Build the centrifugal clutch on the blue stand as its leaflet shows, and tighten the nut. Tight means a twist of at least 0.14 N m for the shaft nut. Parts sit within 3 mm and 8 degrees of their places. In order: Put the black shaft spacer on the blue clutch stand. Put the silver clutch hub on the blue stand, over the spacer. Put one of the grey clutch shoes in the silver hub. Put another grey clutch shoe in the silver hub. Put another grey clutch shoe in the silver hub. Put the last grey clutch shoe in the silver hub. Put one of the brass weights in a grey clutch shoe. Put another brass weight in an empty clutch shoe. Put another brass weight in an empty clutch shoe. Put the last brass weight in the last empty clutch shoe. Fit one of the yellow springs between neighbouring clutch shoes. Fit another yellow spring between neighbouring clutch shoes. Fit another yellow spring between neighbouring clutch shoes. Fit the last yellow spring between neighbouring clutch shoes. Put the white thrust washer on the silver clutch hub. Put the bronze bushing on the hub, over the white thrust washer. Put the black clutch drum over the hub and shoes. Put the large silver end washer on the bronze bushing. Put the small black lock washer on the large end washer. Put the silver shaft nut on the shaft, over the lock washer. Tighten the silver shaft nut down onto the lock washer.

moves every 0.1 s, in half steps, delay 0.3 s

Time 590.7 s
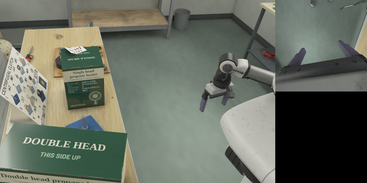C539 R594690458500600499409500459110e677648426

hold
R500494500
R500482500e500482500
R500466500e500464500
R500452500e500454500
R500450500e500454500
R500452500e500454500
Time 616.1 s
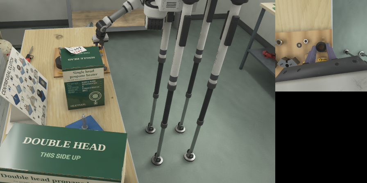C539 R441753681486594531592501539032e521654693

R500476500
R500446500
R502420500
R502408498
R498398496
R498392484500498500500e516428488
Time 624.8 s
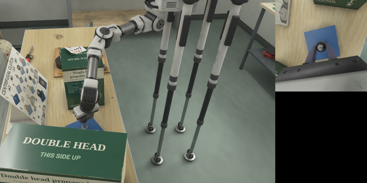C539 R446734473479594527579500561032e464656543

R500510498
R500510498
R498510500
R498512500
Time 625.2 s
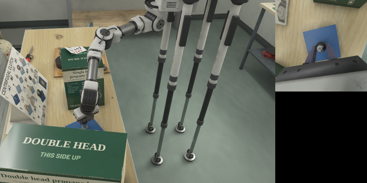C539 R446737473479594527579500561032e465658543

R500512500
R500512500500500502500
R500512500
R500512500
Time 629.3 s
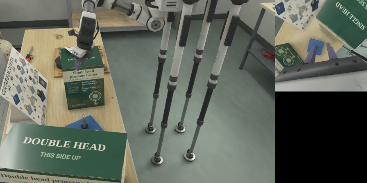C539 R440674508476597509537500593035e450620592

R482502608500474496500
R482502608500474494500
R482502606500474494500
R482500606502474494500e532514609
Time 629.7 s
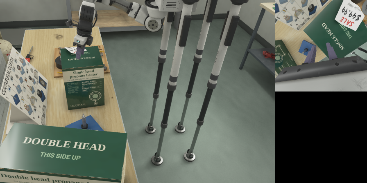C539 R436674530478597503517501598035e449624618

R484500608502474494500e540514605
R484500608502474494500
R484500608500474494500
R484502608502474494500
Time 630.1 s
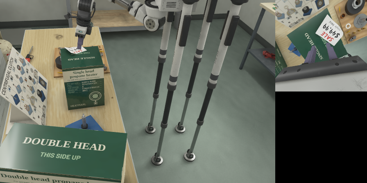C539 R433674553482598499497500600035e456628642

R484502608502474494500
R484506608502474496500
R486514606502474496500
R486534598502474494500e555532557
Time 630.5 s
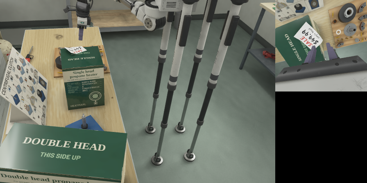C539 R429674576486599497478500598035e467635661

R486556588504474494500
R488574578504474496500
R491584568504474496500
R491588564504474496500
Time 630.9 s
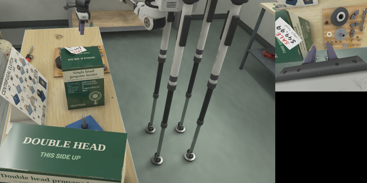C539 R426681597490599496459500591035e478642674

R491590562502474496500
R493590564502474496500
R493588564504474496500
R493588562504474496500
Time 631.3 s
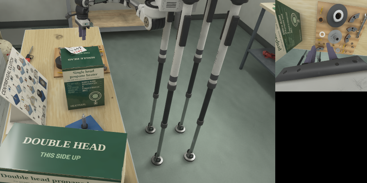C539 R424700612494600496442500582035e486654681

R493588560504474496500
R491580558504476498500e524536508
R493572552504478498500e518536504
R495558540502482498500
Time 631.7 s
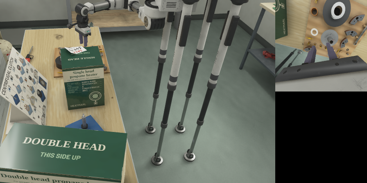C539 R423719625498600497427500569035e493663684

R495544532502488498500
R498530522502492500500
R498518514
R500508506
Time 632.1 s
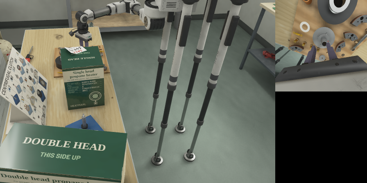C539 R421732634500600499419500558035e496669685

hold
hold
hold
hold
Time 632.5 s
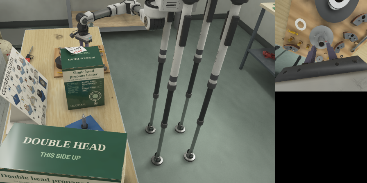C539 R421734636499600499418500557035e497670685

R498502500
R498506500
R498510500500498500500
R496512500
R498512500
R500512500
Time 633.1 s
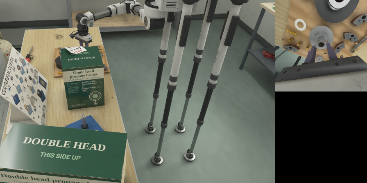C539 R421735636499600500417500556035e496670685

R500510500
R500510500
R500512500
R500512500
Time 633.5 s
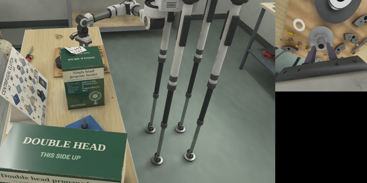C539 R420738636499600500417500556035e496671685

R500512500
R500512500
R500512500
R500510500
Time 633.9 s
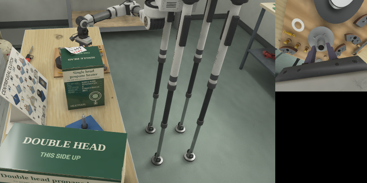C539 R420740636499600499417500556035e496672684

R500510500
R500510500
hold
R500502500
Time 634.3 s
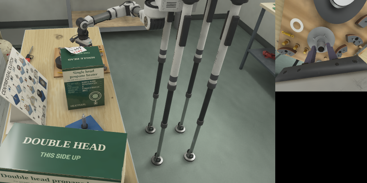C539 R420743636499600499417500556035e496673684

R500500500500500500478
hold
hold
hold
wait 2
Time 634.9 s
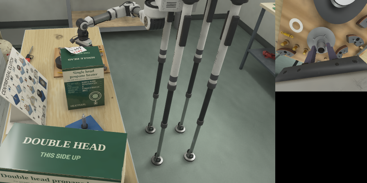C539 R420743636499600499417500556035e496674684

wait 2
R500490500
R500478500
R500452500
R500428500
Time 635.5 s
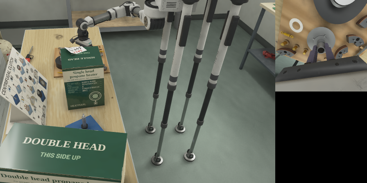C539 R420743636499600499417500556025e496674684

R498404498500502500500
R500392498500506500500e496452504
R502388488500510502500e492454500
R504390478500514502500
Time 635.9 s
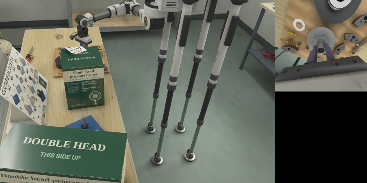C539 R420733636500600499417500556025e496666685

R505398458500516500500
R507406444500516500500
R509410432500516500500
R511412428500516500500
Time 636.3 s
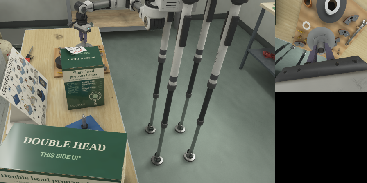C539 R421710633499600500423500563025e493656685

R511414426500516500500e465432471
R509416426500516502500e471416467
R509416426500516502500e471422463
R511416426500516500500
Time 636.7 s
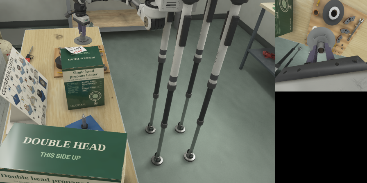C539 R423691618500600500431500572025e486644680

R512418424500516500500
R512424420500516500500
R516442410500516500500
R516460400500516502500e453472441
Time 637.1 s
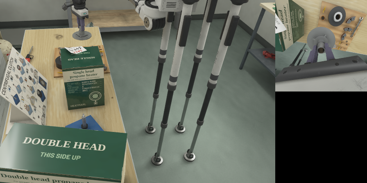C539 R426674602500600500440500580025e479629671

R516478394500516502500e449484439
R516488392498516500500e451480431
R516494392498516500500
R518496392500516500500
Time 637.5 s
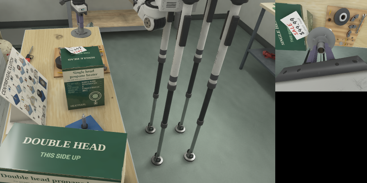C539 R429663582499600500450499587025e469622658

R518496392500516500500e456490415
R518496392500516500500e456500413
R518498392500516500500e454516411
R518498392500516500500e460514405
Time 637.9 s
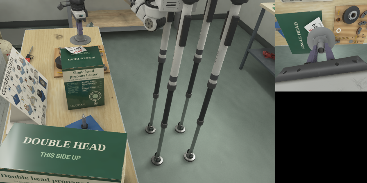C539 R432663559500600500462500592025e460618641

R518498390498516500500
R518496392498516502500
R518494392500516502500
R518496392500516500500
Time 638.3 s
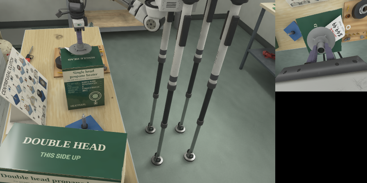C539 R436663536500600500473500596025e451620620

R518498392500518500500
R516500394500516500500
R516512396498516502500
R516530402498516502500
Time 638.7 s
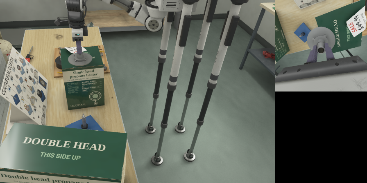C539 R440663512500600500485500599025e451618598

R514554416500516500500
R511574430500516500500
R509586440500516500500
R507590448500516500500
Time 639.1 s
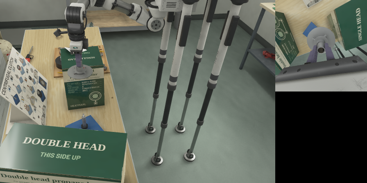C539 R443668490500600499498501600025e453622577

R505594454500516502500
R505596462498516502500
R504592478498514500500
R500584490500512500500
